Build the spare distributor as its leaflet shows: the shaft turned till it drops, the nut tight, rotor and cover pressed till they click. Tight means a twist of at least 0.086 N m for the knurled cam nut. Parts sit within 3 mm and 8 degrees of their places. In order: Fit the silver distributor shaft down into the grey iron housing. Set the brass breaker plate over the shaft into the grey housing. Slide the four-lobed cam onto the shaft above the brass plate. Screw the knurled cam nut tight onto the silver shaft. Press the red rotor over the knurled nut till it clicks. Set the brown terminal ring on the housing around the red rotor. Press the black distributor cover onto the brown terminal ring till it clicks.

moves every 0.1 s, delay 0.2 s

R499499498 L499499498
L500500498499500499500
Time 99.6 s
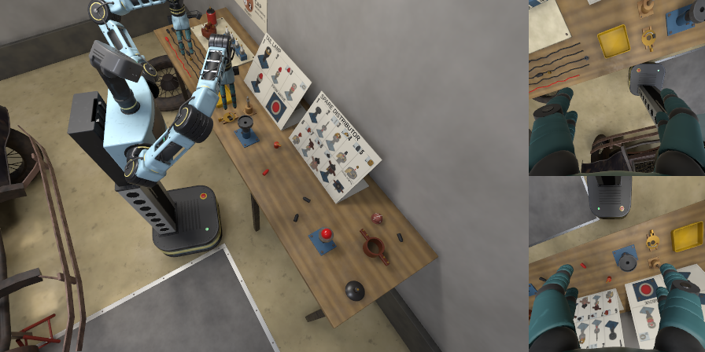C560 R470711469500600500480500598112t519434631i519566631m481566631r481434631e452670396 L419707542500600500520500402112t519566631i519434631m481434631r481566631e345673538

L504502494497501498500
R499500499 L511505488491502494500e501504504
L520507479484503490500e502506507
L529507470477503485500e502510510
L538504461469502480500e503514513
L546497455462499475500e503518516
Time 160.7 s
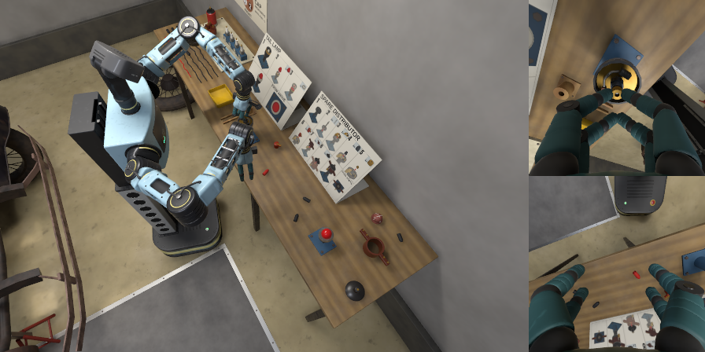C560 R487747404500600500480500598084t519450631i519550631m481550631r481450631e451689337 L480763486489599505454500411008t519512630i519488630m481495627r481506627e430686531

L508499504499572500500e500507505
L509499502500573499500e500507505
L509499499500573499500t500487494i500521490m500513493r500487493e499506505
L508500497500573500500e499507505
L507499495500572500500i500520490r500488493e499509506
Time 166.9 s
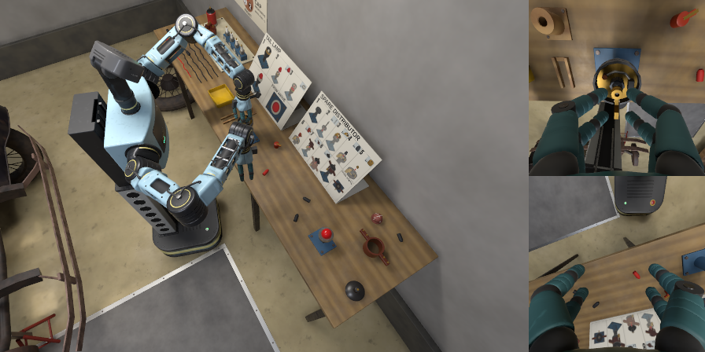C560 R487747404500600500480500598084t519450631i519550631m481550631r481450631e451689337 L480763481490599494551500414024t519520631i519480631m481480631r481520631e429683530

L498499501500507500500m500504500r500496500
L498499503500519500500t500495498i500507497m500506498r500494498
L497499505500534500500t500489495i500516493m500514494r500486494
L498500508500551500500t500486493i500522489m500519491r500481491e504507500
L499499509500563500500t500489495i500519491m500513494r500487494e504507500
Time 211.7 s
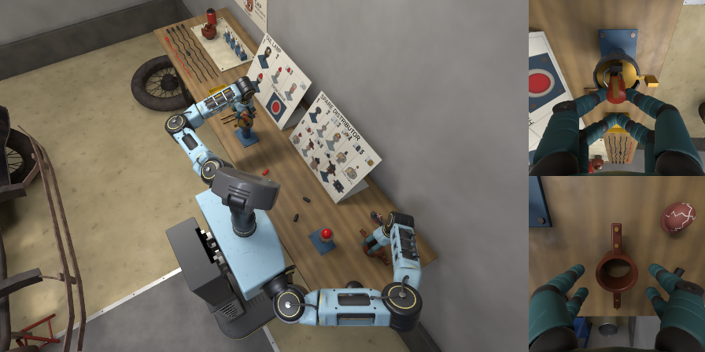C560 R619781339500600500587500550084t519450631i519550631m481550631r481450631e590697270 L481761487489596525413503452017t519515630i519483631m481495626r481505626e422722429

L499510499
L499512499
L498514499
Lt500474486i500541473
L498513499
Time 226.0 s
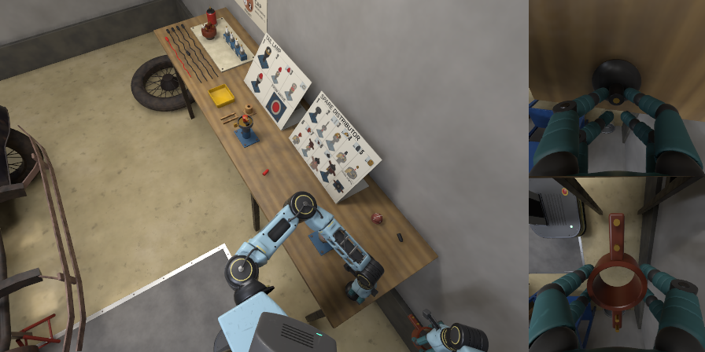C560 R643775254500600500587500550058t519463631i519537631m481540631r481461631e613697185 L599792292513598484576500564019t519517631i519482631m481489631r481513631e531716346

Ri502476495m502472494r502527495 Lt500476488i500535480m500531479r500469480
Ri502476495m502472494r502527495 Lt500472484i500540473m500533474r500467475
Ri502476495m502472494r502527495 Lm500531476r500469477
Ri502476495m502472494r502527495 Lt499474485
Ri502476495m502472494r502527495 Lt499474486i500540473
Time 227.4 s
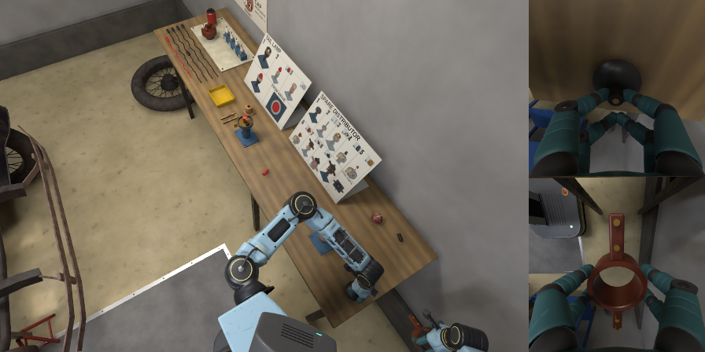C560 R643775254500600500587500550058t519463631i519537631m481540631r481461631e613697185 L599792292513598484576500565013t518514630i519485631m481496628r481505628e531716346

R489491508500479500500i502476495m502472494r502527495e501505513 L494474502e499489501
R485487511500471500500i502476495m502472494r502527495e501502517 L487464506
R481482516500460500500i502476495m502472494r502527495e501501520 L474460512
R478478519500452499500i502476495m502472494r502527495e500497520 L461460520
R475476522500445499500i502476495m502472494r502527495e500497523 L451462526
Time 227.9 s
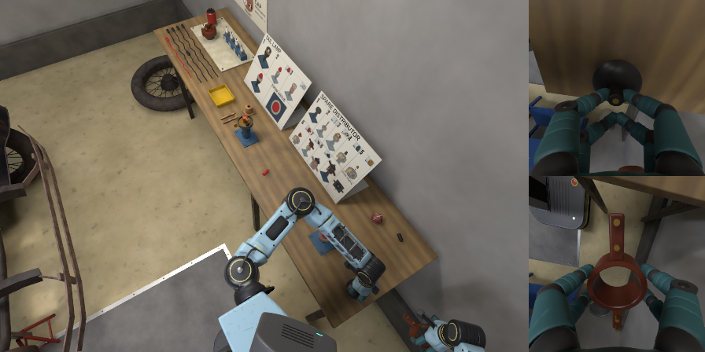C560 R640772257500600500571500571058t519463631i519537631m481540631r481461631e612697185 L597782293514598484576500565013t518514630i519485631m481496628r481505628e529711347

R474475523500442500500i502476495m502472494r502527495e500498524 L445462529
R474475523500441500500i502476495m502472494r502527495e500499525 L444462529
R474475523500441500500i502476495m502472494r502527495e499499526 L444463529
R474476522500441500500i502476495m502472494r502527495e499501527 L444463528
R474475523500440500500i502476495m502472494r502527495e498500528 L444463528t501475486i499540472
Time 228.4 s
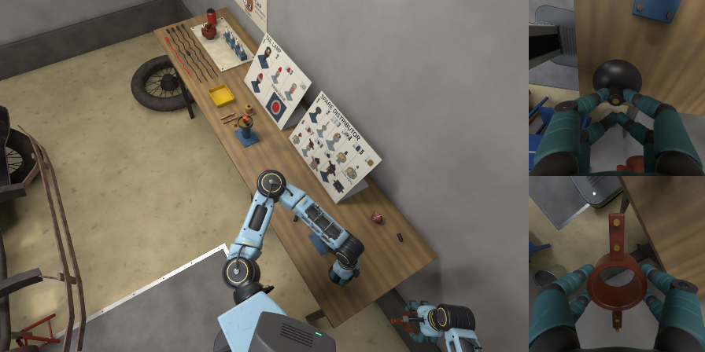C560 R631762266501600500504500600058t519463631i519537631m481540631r481461631e612693190 L579767304515598484576499565013t518513630i519485631m481496628r481505628e508704358

R474475523500440500500i502476495m502472494r502527495e497500528 L448466526i499540472
R474475523501441500500i502476495m502472494r502527495e496498529 L454470523i499540472
R475475522501441501500i502476495m502472494r502527495 L464476518i499540472
R475475522501441501500i502476495m502472494r502527495 L473482512i499540472
R476476521500441500500i502476495m502472494r502527495 L484489507i499540472
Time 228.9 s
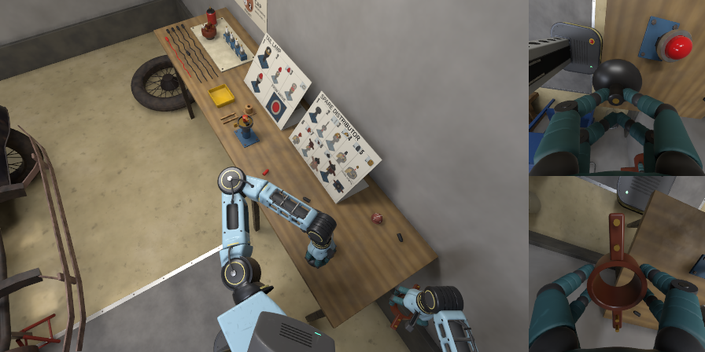C560 R619750278500600501419500558058t519463631i519537631m481540631r481461631e611691198 L555750317515598484576499565013t519514630i519485631m481496628r481505628e479704361

R476477521500443500500i502476495m502472494r502527495e492499531 Li499540472
R478479519501449500500i502476495m502472494r502527495 Li499540472
R480481516501456500500i502476495m502472494r502527495 L498500499500500501500i499540472
R484486511501466500500i502476495m502472494r502527495 Li499540472
R488490508500474500500i502476495m502472494r502527495 Li499540472
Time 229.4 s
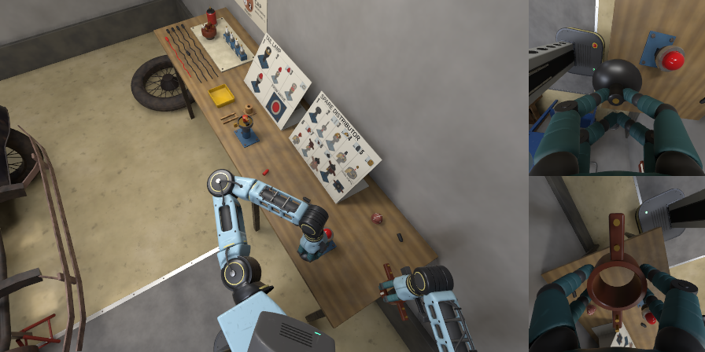C560 R610739288499600501402499478058t519463631i519537631m481540631r481461631e608689208 L550747320514598484576500565013t519514630i519485631m481496628r481505628e471706360

R493494504500484500500i502476495m502472494r502527495 Li499540472
Ri502476495m502472494r502527495 Li499540472
Ri502476495m502472494r502527495 Li499540472
Ri502476495m502472494r502527495 Li499540472
Ri502476495m502472494r502527495 Li499540472
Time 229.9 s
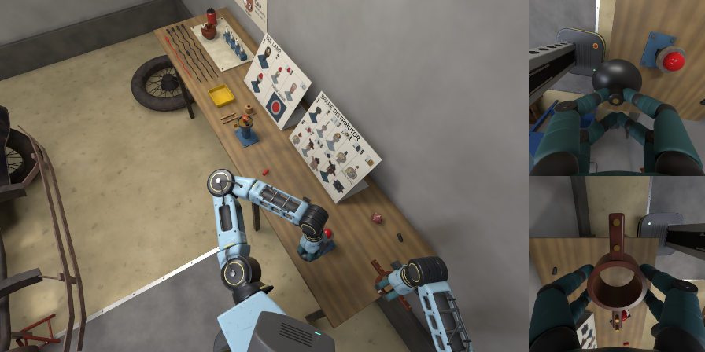C560 R606736292499600500414499449058t519463631i519537631m481540631r481461631e606689213 L549747320513598484576500565013t519514630i519485631m481496628r481505628e471706360

Ri502476495m502472494r502527495 Li499540472
Ri502476495m502472494r502527495 L499500498i499540472
Ri502476495m502472494r502527495 Li499540472
Ri502476495m502472494r502527495 L500500497i499540472
Ri502476495m502472494r502527495 Li499540472
Ri502476495m502472494r502527495 Li499540472
Ri502476495m502472494r502527495 L499499497i499540472
Ri502476495m502472494r502527495 Li499540472
Ri502476495m502472494r502527495 Li499540472
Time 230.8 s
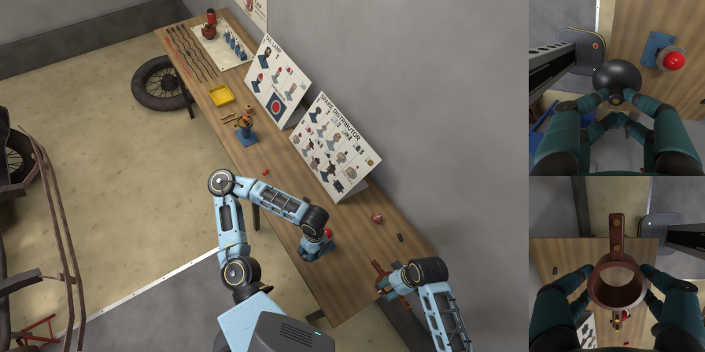C560 R606736291499600500414499450058t519463631i519537631m481540631r481461631e606689213 L550747319513598484576500565013t519514630i519485631m481496628r481505628e472705360

Ri502476495m502472494r502527495 Li499540472
Ri502476495m502472494r502527495 Li499540472 B500503500
Ri502476495m502472494r502527495 Li499540472 B500507500
Ri502476495m502472494r502527495 Lt500475487i499540472 B500511500
Ri502476495m502472494r502527495 Li499540472 B500515500
Ri502476495m502472494r502527495 Li499540472 B500520500
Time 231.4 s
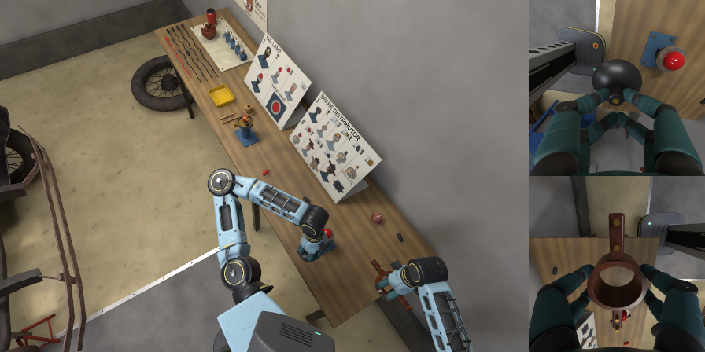C560 R606736292499600501414499450058t519463631i519537631m481540631r481461631e606689214 L549746320513598484576500565013t519514630i519485631m481496628r481505628e471705361

Ri502476495m502472494r502527495 Li499540472 B500525500
Ri502476495m502472494r502527495 Li499540472 B500529500
Ri502476495m502472494r502527495 Li499540472 B500532500
Ri502476495m502472494r502527495 Li499540472 B500536500
Ri502476495m502472494r502527495 Li499540472 B500540500
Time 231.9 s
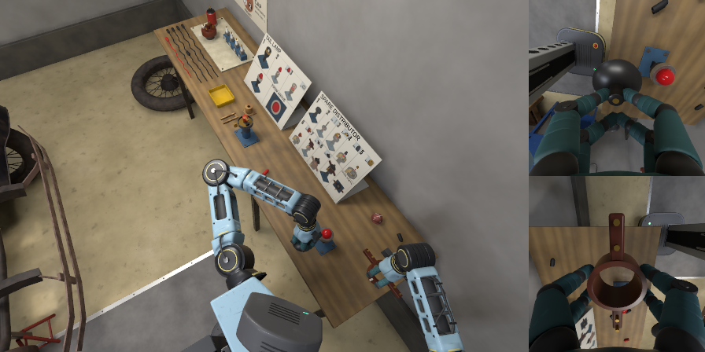C560 R600736302499600500414499450058t519463631i519537631m481540631r481461631e600689224 L544746330513598484576500565013t519514630i519485631m481496628r481505628e466705371

Ri502476495m502472494r502527495 Li499540472 B500544500
Ri502476495m502472494r502527495 Li499540472 B500547500
Ri502476495m502472494r502527495 Li499540472 B500550500
Ri502476495m502472494r502527495 Li499540472 B500553500
Ri502476495m502472494r502527495 Li499540472 B500555500
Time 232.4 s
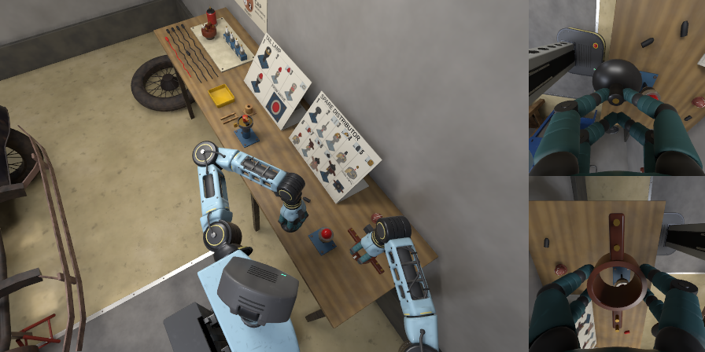C560 R590736320499600500414499450058t519463631i519537631m481540631r481461631e589689242 L533746348513598484576500565013t519514630i519485631m481496628r481505628e455705389

Ri502476495m502472494r502527495 Li499540472 B499558500
Ri502476495m502472494r502527495 Li499540472 B499560500
Ri502476495m502472494r502527495 Li499540472 B500563500
Rt499514499i502476495m502472495r502527495 Li499540472 B500564501
Ri502476495m502472495r502527495 Li499540472 B500566501
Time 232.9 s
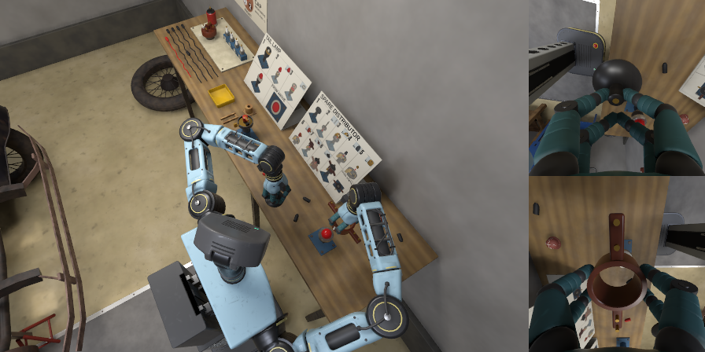C560 R575736346499600500414499450058t519463631i519537631m481540631r481461631e575689268 L518746374513598484576500565013t519514630i519485631m481496628r481505628e440705415

Rt499515498i502475495m502472494r502528495 Li499540471 B500567500
Rt499517498i502473494m502470493r502530494 Li499540471 B500568500
Ri502473494m502469493r502530494 Li499540471 B499568500
Ri502473494m502470493r502530494 Li499540472 B499569500
Ri502473494m502470494r502530494 Li499540472 B499569500
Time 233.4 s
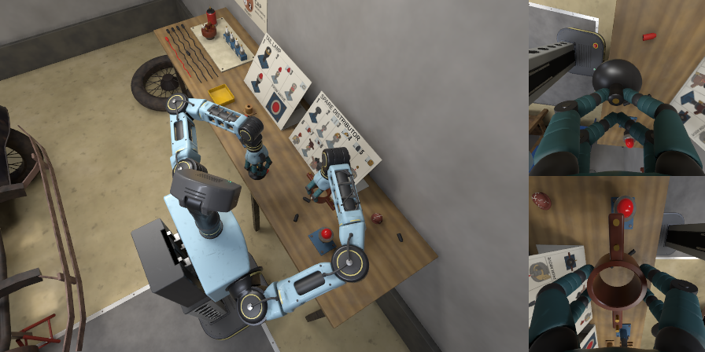C560 R559736373499600500414499450058t518463631i519537631m481540631r481460631e557689298 L502746401513598484576500565013t519514630i519485630m481496628r481505628e423705445

Ri502474494m502470494r502529494 Li499540471 B500569501
Ri502474494m502470493r502529494 Li499540471 B500568501
Ri502474494m502470493r502529494 L499501500i499540471 B500567500
Ri502474494m502471493r502529494 Li499540471 B499566500
Rt500516498i502474495m502471494r502529495 Li499540471 B500565499
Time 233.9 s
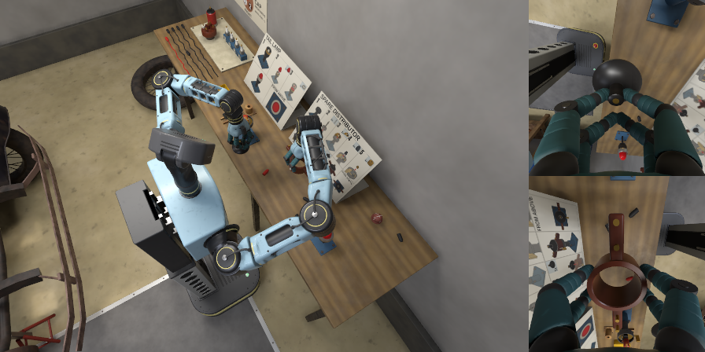C560 R541736404499600500414499450058t518463631i519537631m481540631r481461631e539689330 L484746432513598484576500565013t519514630i519485630m481496628r481505628e405705476

Ri502474495m502471494r502529494 Li499540471 B499564500
Ri502474495m502471494r502529494 Li499540471 B499562500
Ri502474495m502471494r502529494 Li499540471 B500559500
Ri502474495m502471494r502529494 Li499540471 B501556499
Ri502475495m502471494r502529494 Li499540471 B501554500
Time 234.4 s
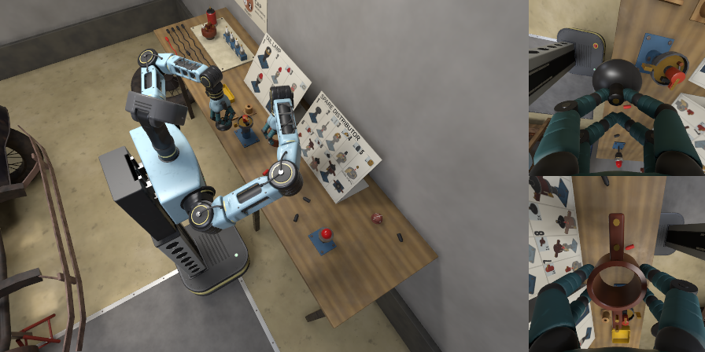C560 R519735438500600500414500449058t519463631i519537631m481540631r481460631e522689358 L462747466514598483576500565013t519514630i519485630m481496628r481505628e389705505

Ri502475495m502471494r502529494 Li499540471 B501551500
Ri502475495m502471494r502528494 Li499540471 B500548500
Ri502475495m502471494r502528494 Li499540471 B500545500
Ri502475495m502471494r502528494 Li499540471 B500542500
Ri502475495m502471494r502528494 Li499540471 B500538500
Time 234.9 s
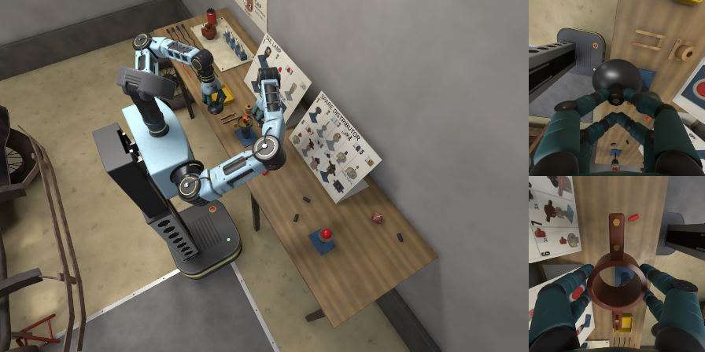C560 R509736459499600500414499450058t519463631i519537631m481540631r481460631e509690382 L452747487513598484576500565013t519514630i519485630m481496628r481505628e376704530

Ri502475495m502471494r502528494 Li499540471 B500535500
Ri502475495m502471494r502528494 Li499540471 B500531500
Ri502475495m502471494r502528494 Li499540471 B500526500
Ri502475495m502471494r502528494 Li499540471 B500522500
Ri502475495m502471494r502528494 Li499540471 B500517501
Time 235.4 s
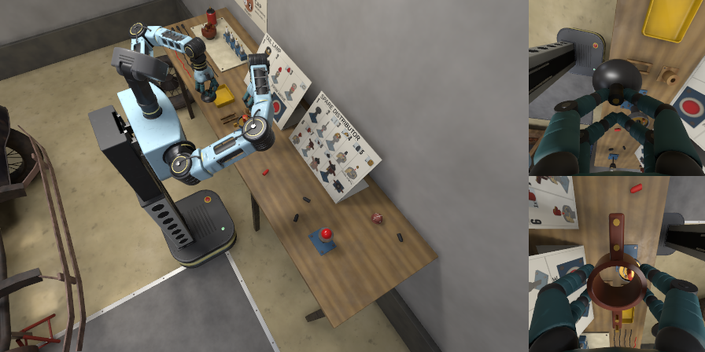C560 R498736479499600500414499450058t519463631i519537631m481540631r481460631e499689397 L441747506513598484576501565013t519514630i519485630m481496628r481505628e367704547

Ri502475495m502471494r502528494 Li499540471 B500512501
Ri502475495m502471494r502528494 Li499540471 B500509500
Ri502475495m502471494r502528494 Li499540471
Ri503475495m502471494r502528494 Li499540471
R499499497501500500500i503475495m502471494r503528494 Li499540471
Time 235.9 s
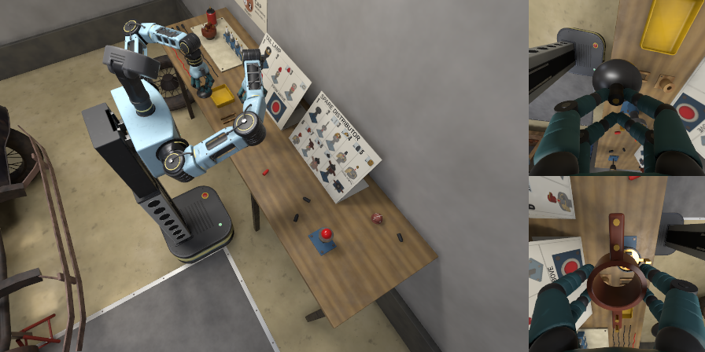C560 R494736485499600500414499450058t519463631i519537631m481540631r481460631e494690408 L437747512513598484576500565013t519514630i519485630m481496628r481505628e362705554

Ri503475495m503471495r503528495 Li499540471
Ri503475495m503471495r503528495 Li499540471
R499499500i503475495m503471494r503528494 Li499540471
Ri503475495m503471494r503529494 Li499541471
Ri503475495m503471494r503529494 Li499541471
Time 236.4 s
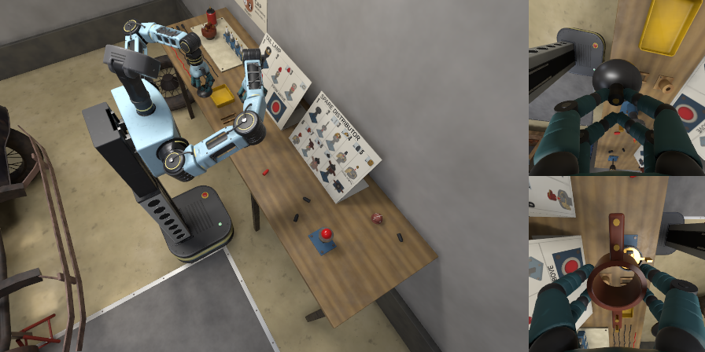C560 R494736485499600501414499450058t519463631i519537631m481540631r481460631e494690409 L437747513513598484576500565013t519514630i519485630m481496628r481505628e361705554

Ri503475495m503471494r503529494 Li499541471
Ri503475495m503471494r503528494 Li499540471
Ri503475495m503471494r503528494 Li499541471
Ri503475495m503471494r503528494 Li499541471
Ri503475495m503471494r503528494 Li499541471
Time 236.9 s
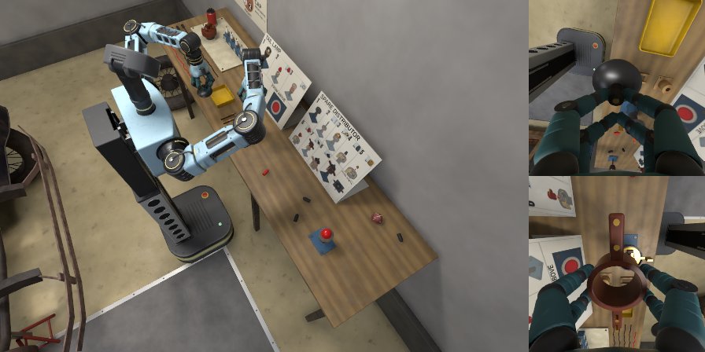C560 R494736485499600501414499450058t519463631i519537631m481540631r481460631e494690409 L437747513513598484576500565013t519514630i519485630m481496628r481505628e361705554

R499501499i503475495m503471494r503528494 Li499541471
R497507501i503475495m503471494r503528494 Li499541471
R495515503500499500500i503475495m503471494r503528494 Li499541471
R494522504i503475495m503471494r503528494 Li499541471
R495526504i503475495m503471494r503528494 Li499541471
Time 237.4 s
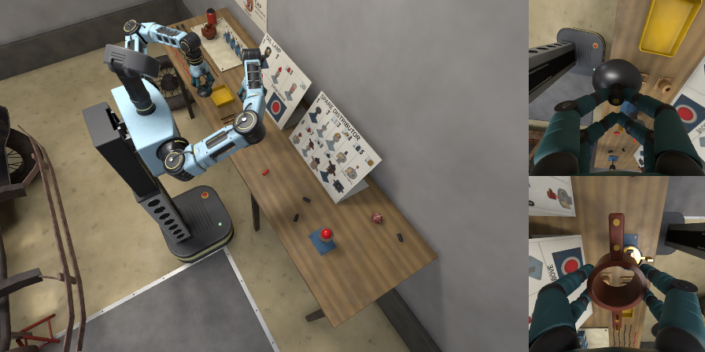C560 R493737486499600501414499450058t519463631i519537631m481540631r481460631e494690409 L437747513513598484576500565013t519514630i519485630m481496628r481505628e361705554

R497525502i503475495m503471494r503528494 Li499541470
R498520500i503475495m503471494r503528494 Li499541470
R499511498501500499500i503475495m503471494r503528494 Li499541471
Ri503475495m503471494r503528494 Li499541471
Ri503475495m503471494r503528494 Li499541470
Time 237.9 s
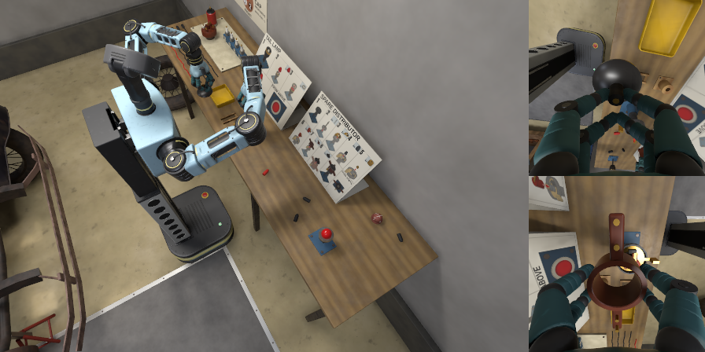C560 R492747488499600500414499449058t519463631i519537631m481540631r481460631e495695411 L437747513513598484576500565013t519514630i519485630m481496628r481505628e361705554

Ri503475495m503471494r503528494 Li499541470
R500499499i503475495m503471495r503528495 Li499541470
Ri503475495m503471495r503528495 Li499541470
Ri503475495m503471494r503528494 Li499541470
Rt499516498i503475495m503471494r503529494 Li499541470
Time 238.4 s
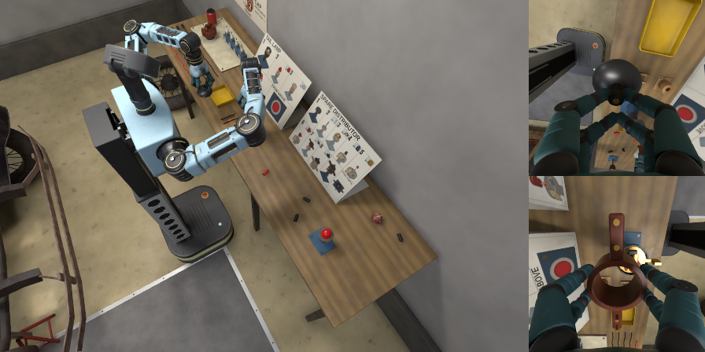C560 R492748488499600501414500449058t519463631i519537631m481540631r481460631e495696410 L437747513513598484576500565013t519514630i519485630m481496628r481505628e361705554

Ri503475495m503471494r503529494 Li499541470
Ri503475495m503471494r503529494 Li499541470
R500498499i503475495m503471494r503529494 Li499541470
Ri503474495m503471494r503529494 Li499541470
Ri503474495m503471494r503529494 Li499541470
Ri503474495m503471494r503529494 Li499541470
Ri503474495m503471494r503529494 Li499541470
Ri503474495m503471494r503529494 Li499541470
R495500496i503474495m503471494r503529494 Li499541470
R489502492i503474495m503471494r503529494e501497496 Li499541470
R482506487500501499500i503474495m503471494r503529494e502496492 Li499541470
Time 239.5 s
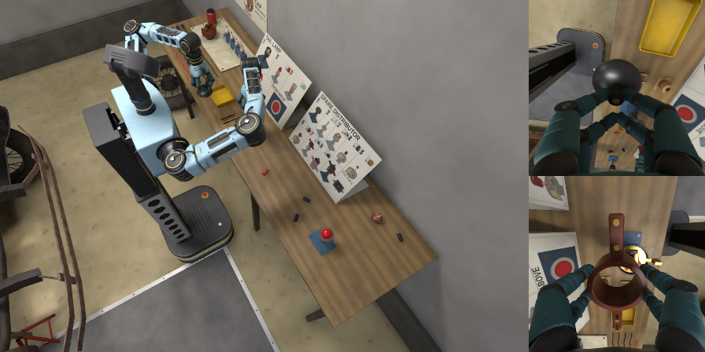C560 R492748488499600501414500449058t519463631i519537631m481540631r481460631e495696411 L437747513513598484576500565013t519514630i519485630m481496628r481505628e361705554

R477511484501501498500i503474495m503471494r503529494 Li499541470
R480516486502501495500i503474495m503471494r503529494 Li499541470
R487520491504501493500i503474494m503471494r503529494 Lt500476488i499541470
R494521495504500493500i503474494m503471494r503529494 Li499541470
R498520498i503474495m503471494r503529494 Li499541470
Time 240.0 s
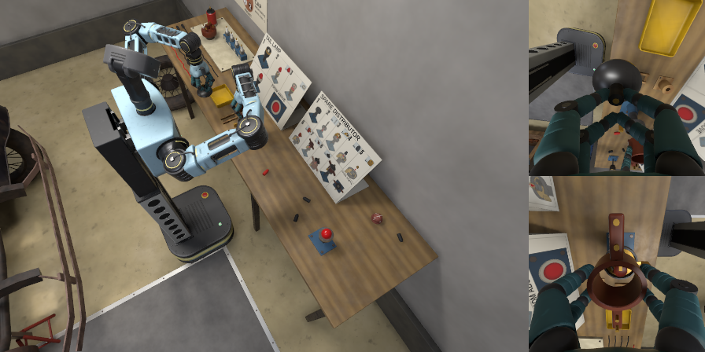C560 R485752484503600502414503450058t519463631i519537631m481540631r481460631e496695407 L437747513513598484576500565013t519514630i519485630m481496628r481505628e361705554

R499515498i503474495m503471494r503529494 Lt500475487i499540470
R499510498i503474495m503471494r503529494 Li499540470
R499506498i503474494m503471494r503529494 Li499540470
R500504499i503474494m503471494r503529494 Li499540470
Ri503474495m503471494r503529494 Li499540470
